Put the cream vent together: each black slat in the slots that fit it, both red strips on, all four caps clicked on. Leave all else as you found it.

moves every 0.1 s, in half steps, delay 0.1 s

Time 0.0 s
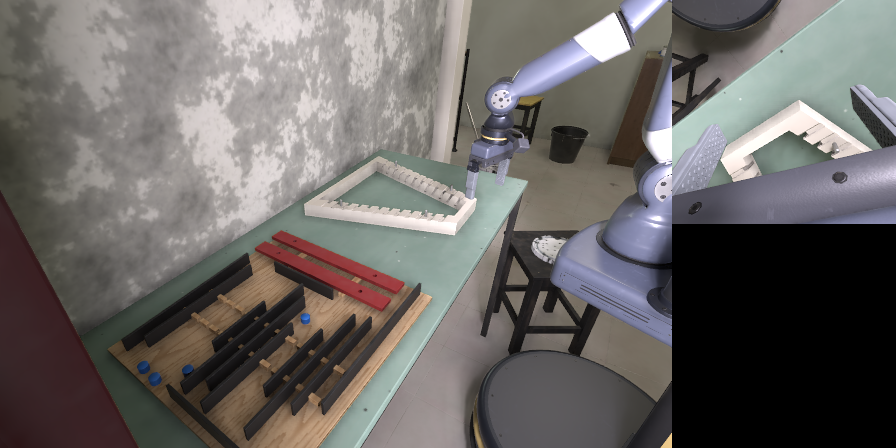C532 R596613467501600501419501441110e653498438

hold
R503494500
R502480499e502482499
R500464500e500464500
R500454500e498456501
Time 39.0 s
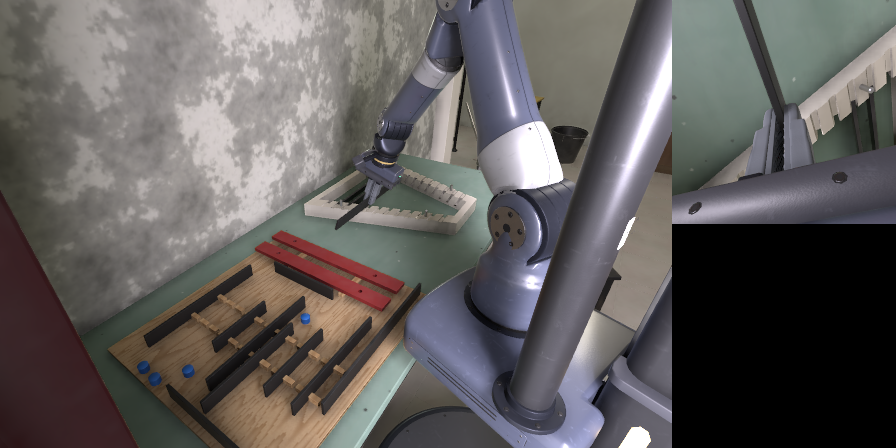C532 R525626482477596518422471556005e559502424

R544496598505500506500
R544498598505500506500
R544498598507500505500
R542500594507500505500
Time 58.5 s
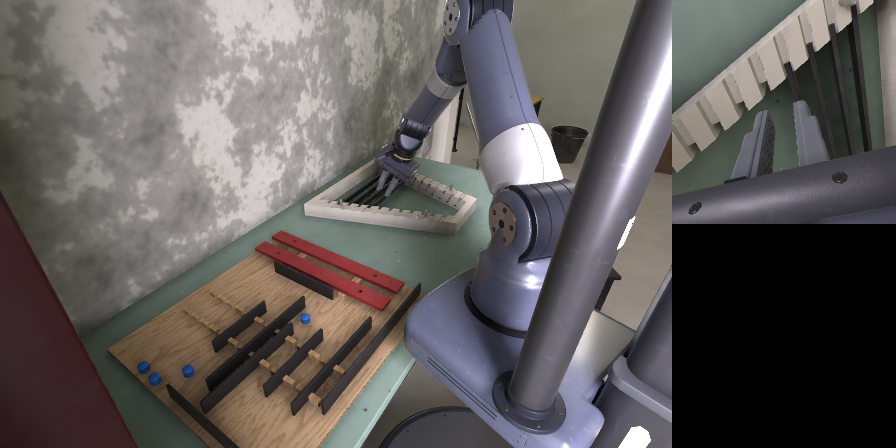C532 R535632501472594521424465554020e565511436

R446498403494502492500
R446496403495500494500
R447496404493500495500
R446498403493500495500
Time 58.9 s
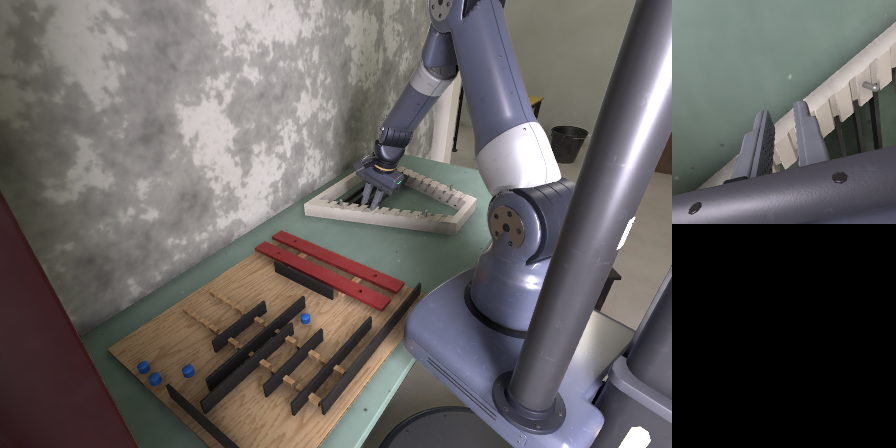C532 R523631480477596518422471556020e557505426

R446498403495500494500
R447496404495500494500
R447498404495500494500
R446498403495500494500
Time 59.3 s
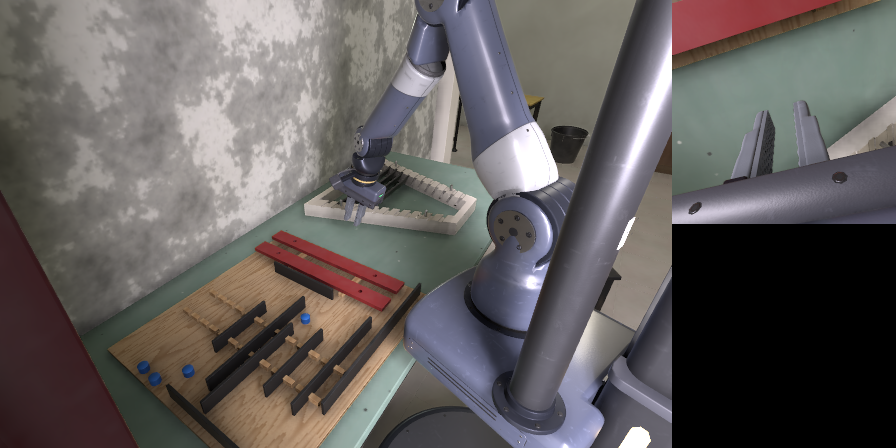C532 R511631460482597515421477557020e549501416

R446498403493502495500
R445496406493502495500
R446496403494500492500
R446496403495500494500
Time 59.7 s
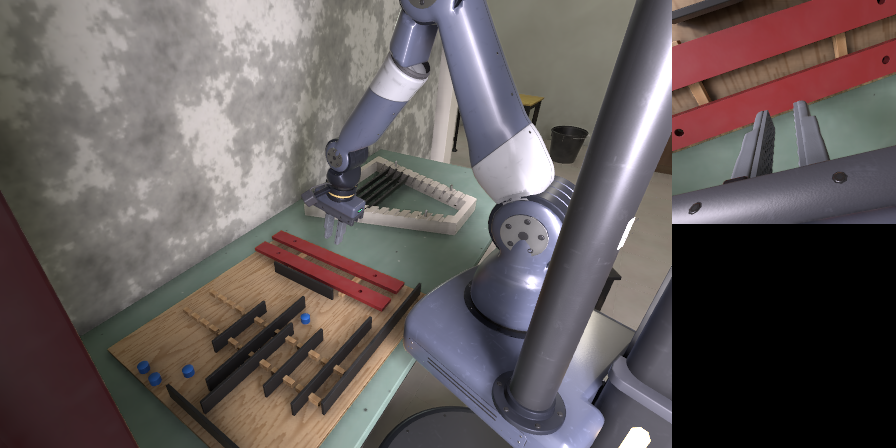C532 R499630439486598511420482558020e542500405

R447496404493500495500
R447496404493500495500
R446496403493500495500
R446496403493500495500
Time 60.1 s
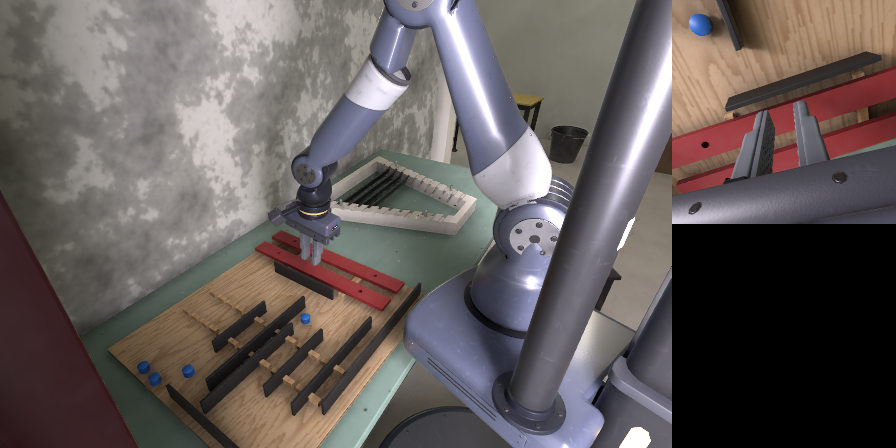C532 R486630415492599508420489558020e533500392

R447498404494502492500
R449500407494502492500
R450504412493500495500
R454510417495500497500
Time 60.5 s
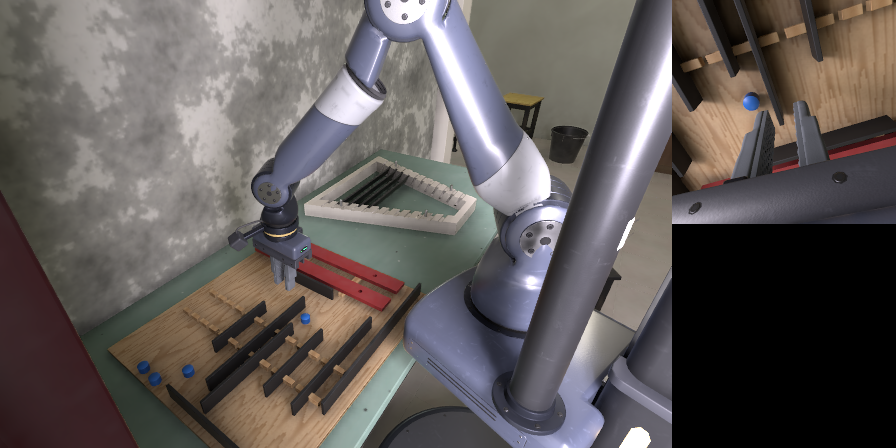C532 R475630397497600505420495559020e527503385

R461522429495500497500
R471532444
R484536470499500498500
R494532489499500498500
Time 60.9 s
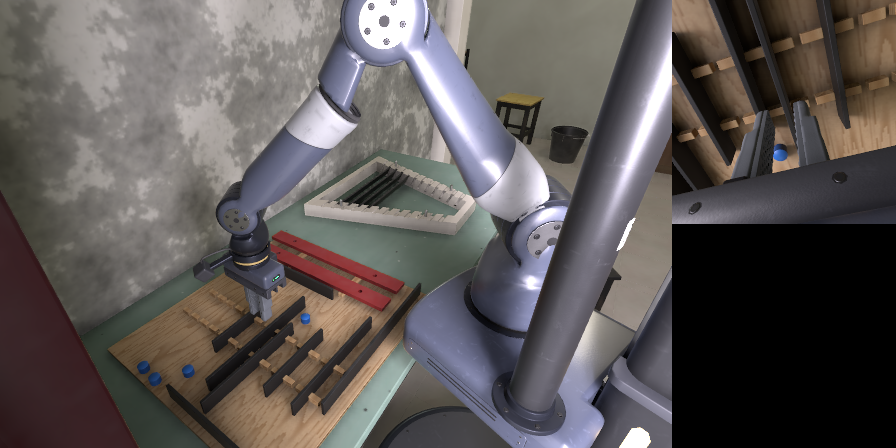C532 R466634382500600502420499560020e519508378

R500518500
hold
hold
hold
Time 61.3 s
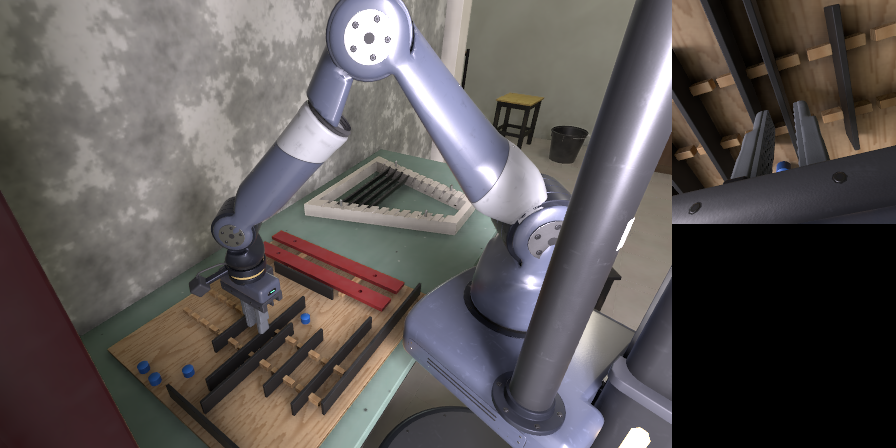C532 R465639380501600501420500560020e516512378

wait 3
R502500503
hold
hold
R503498500
hold
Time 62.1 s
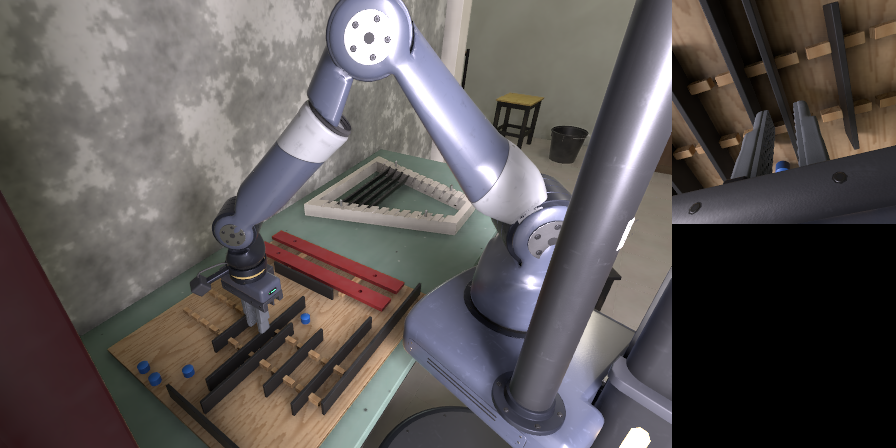C532 R466639381501600501420500560020e516512378

R503504500
R504516499498500501500
R504526499
R503530500
R500528500
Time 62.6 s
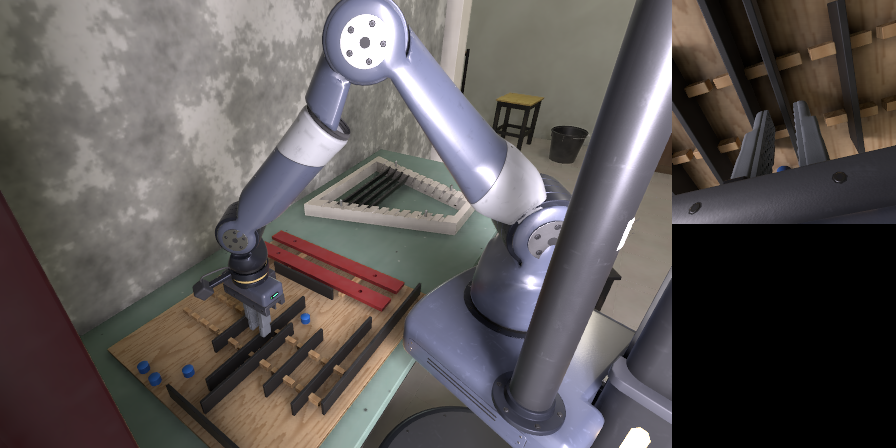C532 R466642381500600501420500560020e514513378

R503524500
R503516500
hold
hold
